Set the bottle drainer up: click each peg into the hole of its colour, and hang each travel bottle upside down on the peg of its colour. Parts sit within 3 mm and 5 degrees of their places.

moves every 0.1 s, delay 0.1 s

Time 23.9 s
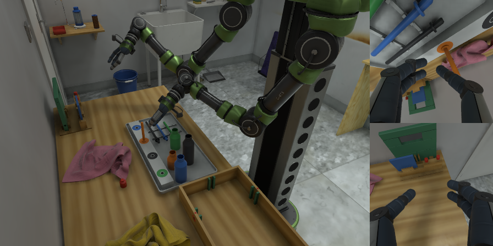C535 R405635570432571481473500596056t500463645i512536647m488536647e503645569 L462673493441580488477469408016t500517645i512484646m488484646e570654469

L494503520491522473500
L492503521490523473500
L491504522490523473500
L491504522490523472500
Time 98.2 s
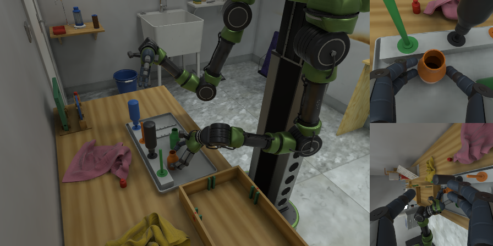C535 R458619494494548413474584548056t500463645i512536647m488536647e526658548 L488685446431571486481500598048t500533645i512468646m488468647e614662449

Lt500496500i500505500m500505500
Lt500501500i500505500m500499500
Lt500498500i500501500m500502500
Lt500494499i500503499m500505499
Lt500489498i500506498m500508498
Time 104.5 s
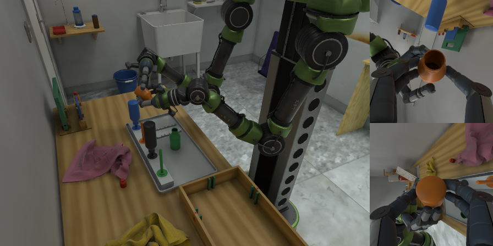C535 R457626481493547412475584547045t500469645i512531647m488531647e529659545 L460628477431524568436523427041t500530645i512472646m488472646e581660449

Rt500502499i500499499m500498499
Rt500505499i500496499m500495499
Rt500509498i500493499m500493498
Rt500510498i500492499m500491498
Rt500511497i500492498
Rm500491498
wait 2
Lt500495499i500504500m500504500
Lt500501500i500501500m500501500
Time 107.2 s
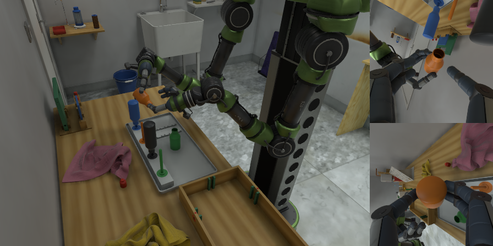C535 R454629481488553416466577554040t500471645i512529647m488529647e528659544 L474630469427534559446524419056t500537645i512464647m488464647e590662448

R499512498522500532500 L542552508489481481500
R502511498523500533500 L541554510487481482500
R505511499523500533500 L539555512484481484500
R505515499522500533500 L534553513482482486500
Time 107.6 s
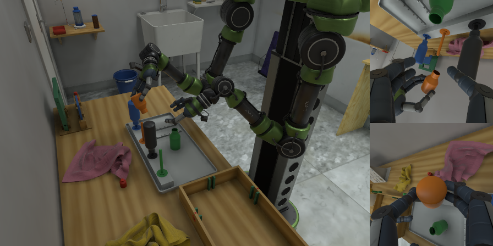C535 R453634480466564431443544569040t500471645i512529647m488529647e528659543 L487648472426556536471521407056t500537645i512464647m488464647e601663448

R505521500521500531500 L529550513480483489500
R505525500518500526500 L521540511483486493500
R504523500512500517500 L513526507488491496500
R503517500506499509500 L505513504494496498500
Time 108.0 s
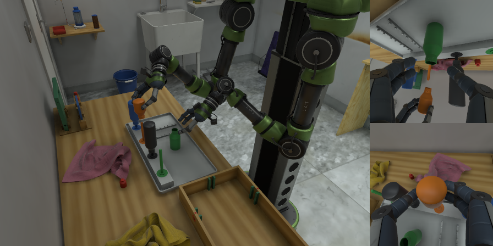C535 R453641480443562446434506575040t500471645i512528647m488529647e537661542 L497665475429570509491503400056t500537645i512464647m488464647e604663446

hold
R501504500501500501500
L501500500
L501499500500500500500
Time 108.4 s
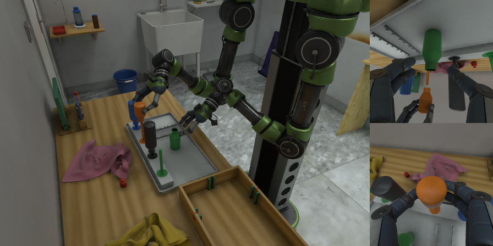C535 R454645480440561448434500575040t500471645i512528647m488529647e541662543 L497667476430571505493500400056t500537645i512464647m488464647e603663447

hold
L501499500
R501500500501500499500
R501502499
R501506499
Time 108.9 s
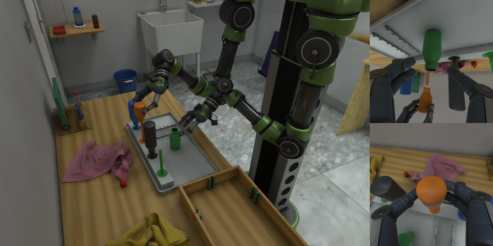C535 R454645480441562448434500575040t500471645i512528647m488529647e541662543 L497667476430571505493500400056t500537645i512464647m488464647e603663447

R501512500501500499500
R501523500
R501535500501500500500
R502544500
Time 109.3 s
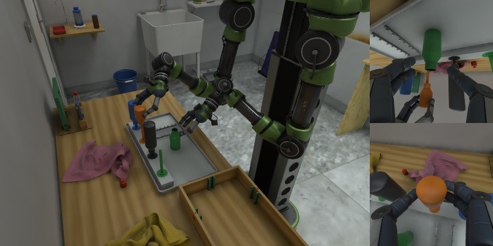C535 R453650480441563449434499575040t500471645i512528647m488529647e543662543 L497667476430571505493500400056t500537645i512464647m488464647e603663447

R502546500
R502536500
R501523500
R501510500
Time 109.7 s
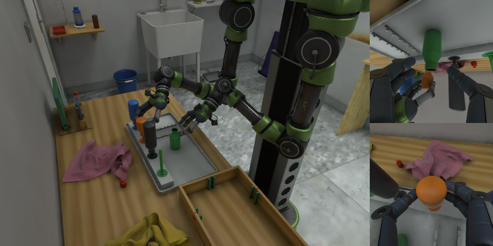C535 R454663480441563449434499575040t500471645i512528647m488529647e550663546 L497667476430571505493500400056t500537645i512464647m488464647e603663447

hold
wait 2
Rt500507499i500494499m500493499
Rt500502500i500498500m500497500
Rt500499500i500501500m500501500
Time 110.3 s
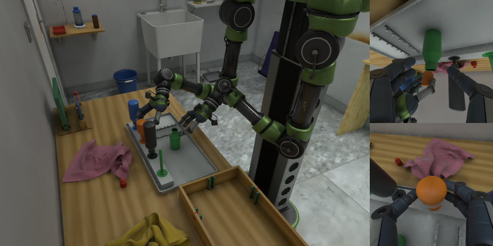C535 R454666480441563449434499575041t500471645i512529647m488529647e551663546 L497667476430571505493500400056t500537645i512464647m488464647e603663447

Rt500498500i500502500m500502500
Rt500497500i500503500m500503500
Rt500496500i500504500m500504500
Rt500495500i500506500m500505500
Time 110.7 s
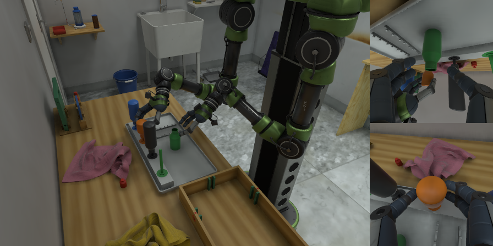C535 R454666480441563449434499575046t500468645i512531647m488532647e551663546 L497667476430571505493500400056t500537645i512464647m488464647e603663447

Rt500496500
Rt500497500i500503500
hold
R501499501 L500501500
R504494503 L496507501
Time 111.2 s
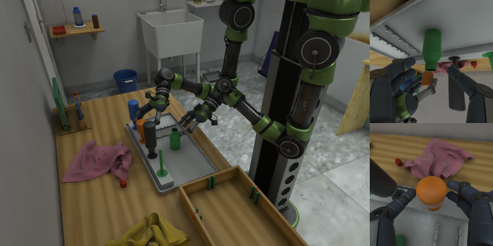C535 R454666480441563449434499575055t500463645i512536647m488536647e551663546 L497667476430571505493500400056t500537645i512464647m488464647e603663447

R507487506 L491514501
R512478509 L485525502
R516470513499500499500 L481532502
R517463515497503492500 L483530501
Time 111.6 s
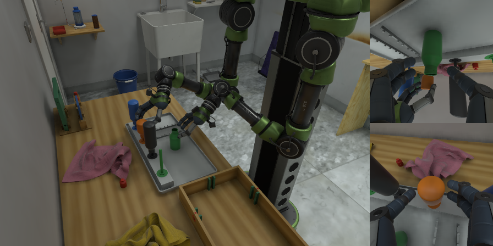C535 R455663482441563449434499575056t500463645i512536647m488536647e552663546 L494671476430571505493500400056t500537645i512464647m488464647e602663447

R516459515495505485500 L487522501
R510460513492508478500 L494512500
R505464509491509474500
R499468506490511471500 L500501500500499500500
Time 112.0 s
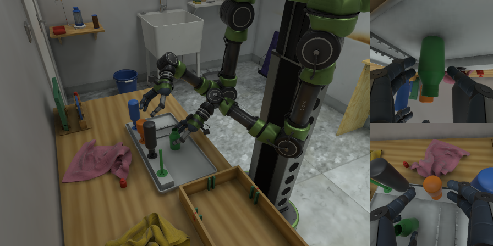C535 R461650487448568449439512578056t500463645i512536647m488536647e548663545 L489680476430571505493500400056t500537645i512464647m488464647e601663448

R495471504489511470500 L501500500
R493474503489511470500
R491475503489511469500
R491475502489511469500
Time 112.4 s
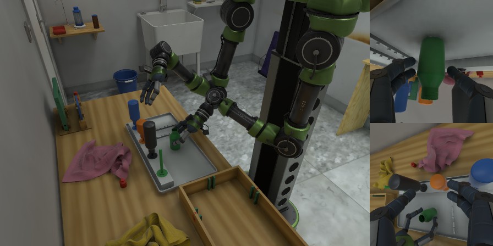C535 R459640488466577445458540582056t500463645i512536647m488536647e535661544 L489681476430571504494500400056t500537645i512464647m488464647e601663448

R489474502489512469500
R489472503489512469500
R489470504489512469500
R491466507489511470500
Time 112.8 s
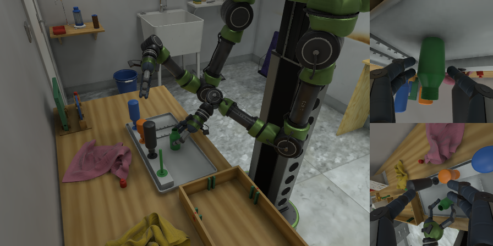C535 R456632489487578439487560579056t500463645i512536647m488536647e524658544 L489681476430571504494500400056t500537645i512464647m488464647e601663448

R492463508490510473500
R495466509492508479500
R498473507495505486500
R500484505497503493500
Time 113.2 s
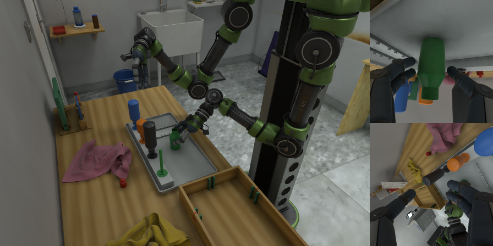C535 R453620492504572430518568571056t500463645i512536647m488536647e514654545 L489681476430571504494500400056t500537645i512464647m488464647e601663448

hold
hold
hold
R502499499
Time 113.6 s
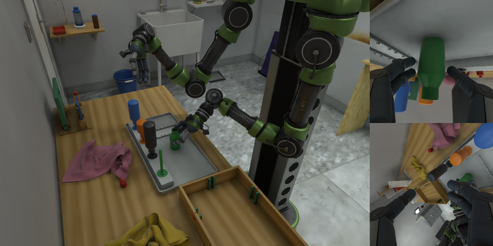C535 R453616493507570428524569569056t500463645i512536647m488536647e512653546 L489681476430571504494500400056t500537645i512464647m488464647e601663448

hold
Lt500495500i500505500m500505500
hold
Lt500495500i500505500m500505500
Lt500495500i500505500m500505500
Lt500495500i500505500m500505500
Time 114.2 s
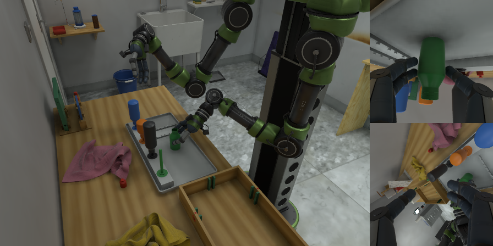C535 R453616493507570428524569569056t500463645i512536647m488536647e512653546 L489681476430571504494500400046t500532645i512469647m488469647e601663448

Lt500499500i500501500m500506500
Lt500499500i500501500m500501500
Lt500495499i500504499m500503499
Lt500491498i500507498m500505498
Lt500489497i500508498m500507498
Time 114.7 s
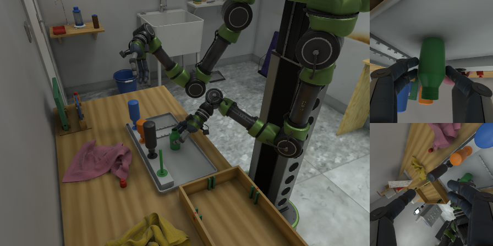C535 R453616493507570428524569569056t500463645i512536647m488536647e512653546 L489680476430571504494500400042t500531645i512470647m488472647e601663448

L501495500m500507498
L501488500t500490498i500508498m500508498
L500475500505498502500
L499463499513494505500
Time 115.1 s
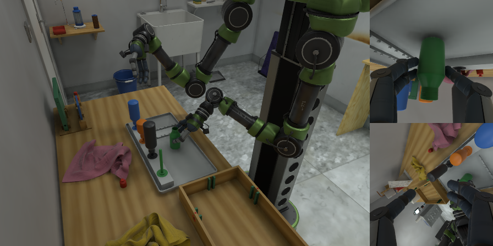C535 R453616493507570428524569569056t500463645i512536647m488536647e512653546 L489678476430571504494500400041t500529645i512471647m488472646e600663448

L497457499523489508500
L494459499529486510500
L492464499533484511500
L491469499534483512500
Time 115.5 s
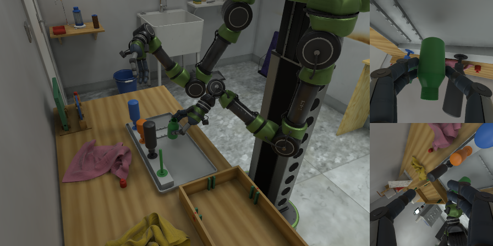C535 R453616493507570428524569569056t500463645i512536647m488536647e512653546 L487665476422562512505526403041t500530645i512471646m488472646e598663449

L489472500535483512500
L489475500535483512500
L488477500535483512500
L487478500535483512500
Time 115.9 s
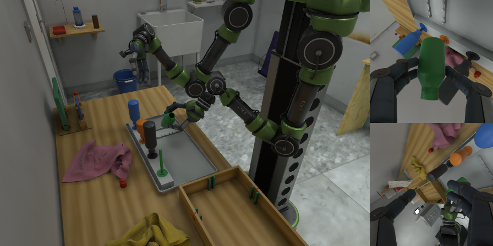C535 R453616493507570428524569569056t500463645i512536647m488536647e512653546 L483655477412544517516563424041t500530645i512471646m488472646e597663450

L486479501534484511500
L486479501534484511500
L485478501534484512500
L485478502535483512500
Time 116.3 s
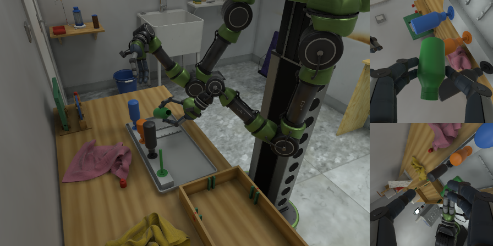C535 R453616493507570428524569569056t500463645i512536647m488536647e512653546 L478648477404525513518589459041t500530645i512471646m488472646e597663450

L483477502535483512500
L482476502535484512500
L480474502534484511500
L479471502533485511500
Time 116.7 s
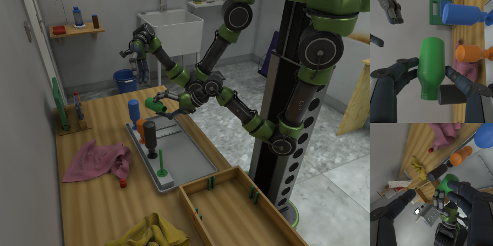C535 R453616493507570428524569569056t500463645i512536647m488536647e512653546 L471640477400508500508600501041t500530645i512471646m488472646e595662450

L480471502528486510500
L483475501521490508500
L489482501514494505500
hold
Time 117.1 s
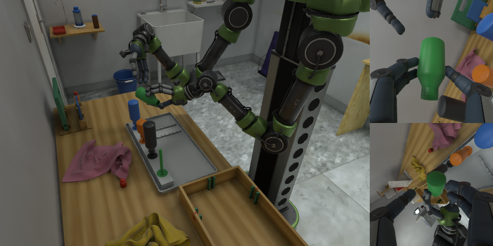C535 R453616493507570428524569569056t500463645i512536647m488536647e512653546 L464630478401499486495595532041t500530645i512471646m488472646e588661453

hold
L501498499
hold
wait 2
R503505494
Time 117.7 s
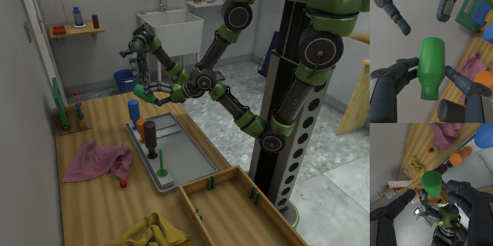C535 R453616493507570428524569569056t500463645i512536647m488536647e512653546 L463629478401499484493593535041t500530645i512471646m488472646e586661454

R505510488
R507518480501500500500
R507523476
R505522477
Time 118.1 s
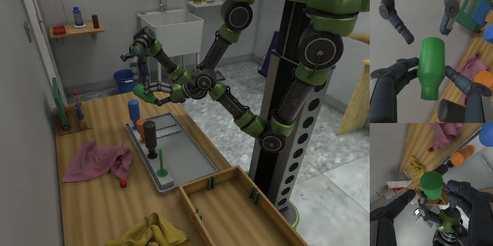C535 R454620489507570429524568569056t500463645i512536647m488536647e514654545 L463629478401499484493593535041t500530645i512471646m488472646e586661454

R503516482
R502508490
R502503496
hold
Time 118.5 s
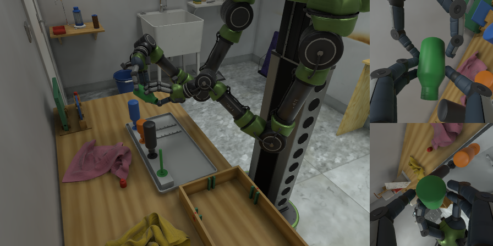C535 R455625483507570429524568569056t500463645i512536647m488536647e519656543 L463629478401499485493593535041t500530645i512471646m488472646e586661454

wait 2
Rt500504500i500496500m500495499
Rt500505500i500495500m500494499
Rt500505500i500495500
Rt500505500i500495500m500495500
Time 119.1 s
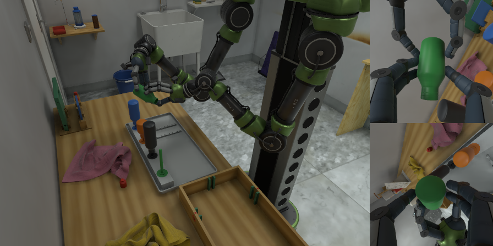C535 R455626483507570429524568569050t500466645i512534647m488532646e519656543 L463629478401499485493593535041t500530645i512471646m488472646e586661454

Rt500505500i500495500m500496500
Rt500500501i500495500m500496500
Rt500499500i500494500m500501500 L501499500500499500500
Rt500504499i500498499m500498500
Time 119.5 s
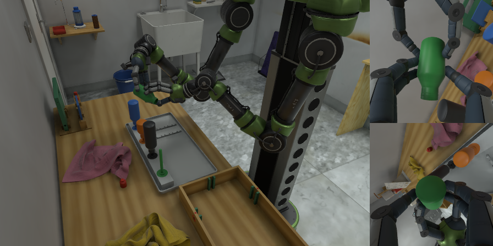C535 R455626483507570429524568569043t500469646i512529647m488529647e519656543 L463629478401499485493593535041t500530645i512471646m488472646e586661454

Rt500510498i500497499m500496499
Rt500513497i500494498m500492498
Rt500511497i500493498
Ri500492498m500492498
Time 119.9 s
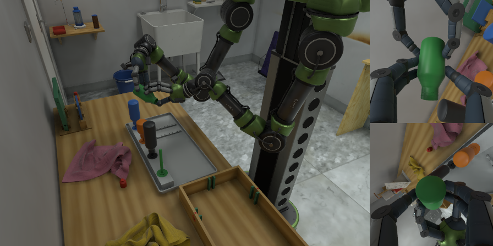C535 R455626483507570429524568569041t500470645i512528647m488529646e519656543 L463629478401499484493593535041t500530645i512471646m488472646e586661454

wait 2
Lt500495499i500504499m500504499
Lt500499500i500501500m500501500
Lt500501500i500499500m500498500
Lt500503500i500497500m500497500
Lt500504500i500496500m500496500
